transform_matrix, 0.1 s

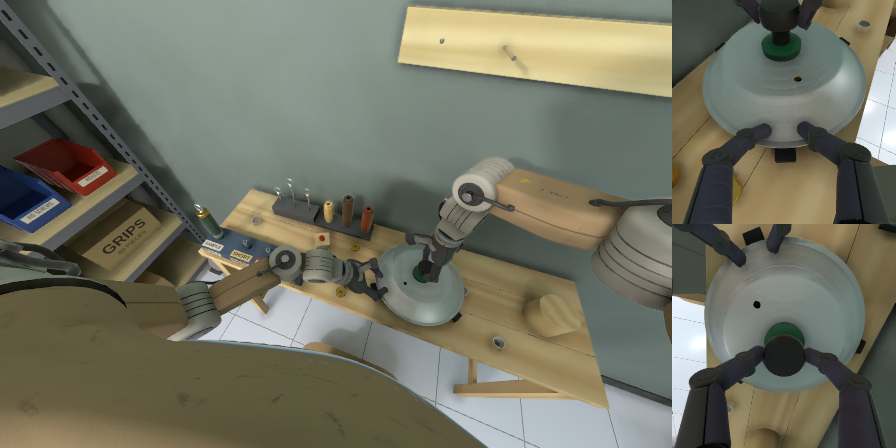R 435 -108 114, -1 -1 -100, 98 18 -1, 38, tips 0 -28 145, 0 27 146. L 375 -5 57, 37 -64 -67, -87 -50 0, 27, tips 0 22 146, 0 -21 146. Base. Head 21 53. Camera 87 27 679, 56 21 -80, 35 -94 0
right matrix: -0.178 0.984 -0.006 0.435 0.984 0.178 -0.006 -0.108 -0.005 -0.007 -1.000 0.114; gripper: 0.038; thumb: 0.000 -0.028 0.145; index: 0.000 0.027 0.146
left matrix: 0.336 -0.866 0.370 0.375 -0.579 -0.500 -0.644 -0.005 0.743 0.002 -0.670 0.057; gripper: 0.027; thumb: 0.000 0.022 0.146; index: 0.000 -0.021 0.146
base: 0.000 0.000 0.000
head: 0.361 0.920

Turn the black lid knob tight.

right matrix: -0.181 0.983 -0.008 0.434 0.983 0.181 -0.007 -0.108 -0.005 -0.009 -1.000 0.115; gripper: 0.024; thumb: 0.000 -0.021 0.144; index: 0.000 0.017 0.144
left matrix: 0.336 -0.866 0.371 0.375 -0.579 -0.500 -0.644 -0.004 0.743 0.001 -0.670 0.060; gripper: 0.026; thumb: 0.000 0.021 0.146; index: 0.000 -0.021 0.147
head: 0.359 0.919
